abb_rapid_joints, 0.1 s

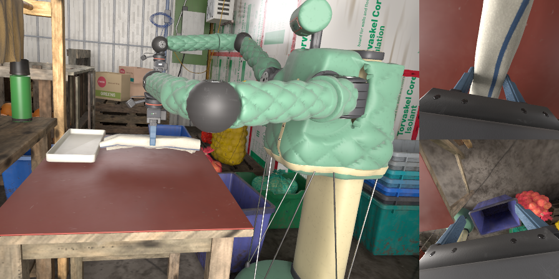R joints 12 112 -14 108 110 -82 12, 566 -684 237, 0 0 -100, 0 -100 0, 110. L joints 88 28 -89 113 -92 90 -100, 648 -36 84, 0 0 -100, -9 -100 0, 60. Torso joints 581. Base. Camera 771 1137 386, -27 -93 -24, -96 26 9
T_ROB_R: MoveAbsJ [12.1,112.0,-14.4,108.4,109.9,-81.8,12.0], vmax, fine, tool0;
T_ROB_R: g_MoveTo 110.0;
T_ROB_L: MoveAbsJ [88.0,27.8,-89.2,113.4,-91.8,90.4,-99.9], vmax, fine, tool0;
T_ROB_L: g_MoveTo 60.0;
Set_torso [580.5];
Set_base [0.0,0.0,0.0];

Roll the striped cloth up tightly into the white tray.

T_ROB_R: MoveAbsJ [11.9,112.0,-14.2,108.3,110.0,-81.9,12.0], vmax, fine, tool0;
T_ROB_L: MoveAbsJ [89.6,26.3,-88.9,112.0,-90.6,90.7,-92.3], vmax, fine, tool0;
T_ROB_L: g_MoveTo 53.2;
Set_torso [578.9];
